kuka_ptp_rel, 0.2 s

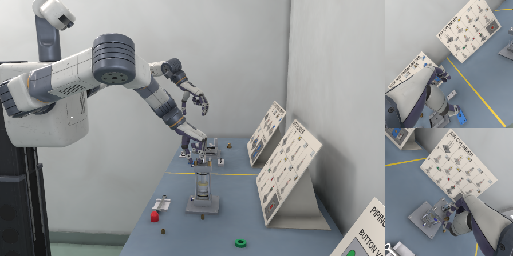R joints 110 22 -120 112 58 -58 93, 533 -22 174, -1 0 -100, 98 19 -1, 3, tips 16 34 124, 16 62 125, 6 43 70, -10 41 61, -21 39 56. L joints 120 84 -112 117 81 -62 26, 499 369 273, 0 0 -100, -98 17 0, 72, tips 15 -4 124, 23 -90 126, 6 -90 125, -10 -40 66, -21 -39 59. Torso joints 711. Base. Camera 629 -1146 517, -9 98 -20, 100 9 -1

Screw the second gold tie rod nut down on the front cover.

R: PTP_REL {A1 -0.01, A2 0.10, A3 0.00, A4 -0.02, A5 -0.04, A6 0.17, A7 -0.36}
R: GRIP(1.1)
R: SET_index({index_x 0.2, index_y -1.5, index_z 0.0})
L: PTP_REL {A1 -0.01, A2 -0.08, A3 -0.01, A4 -0.02, A5 -0.02, A6 0.00, A7 0.06}
L: GRIP(71.6)
